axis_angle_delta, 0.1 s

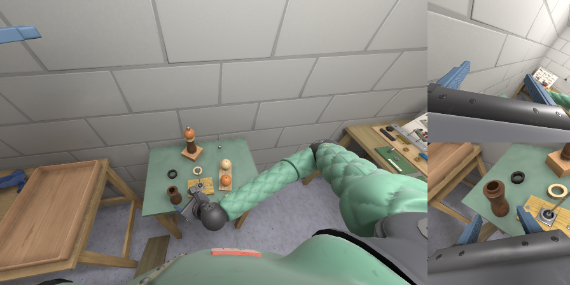R 407 82 100, 57 55 -60, 69 -72 0, 71. L 615 346 679, 66 -74 -7, -73 -67 14, 110. Head -9 49. Camera 136 -7 789, 64 -10 -76, -15 -99 0

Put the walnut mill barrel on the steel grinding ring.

right position: 1.1 1.1 -0.8; rotation: 0.03 -0.48 -0.88 0.2
left position: 0.0 0.0 0.0
